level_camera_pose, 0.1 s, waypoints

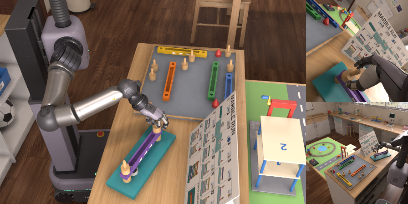R -22 1025 896, 2 100 4, 94 -1 -35, 44, tips 13 11 105, 19 68 106, 4 67 105, -9 34 56. Base. Camera 1961, -2 71 70, 100 3 0
R495756474502600504594499465044t500500500i500500500m500500500r500500500 B500500500

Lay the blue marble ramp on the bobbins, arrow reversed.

R495751474502600504594499465045m501500500r500499500
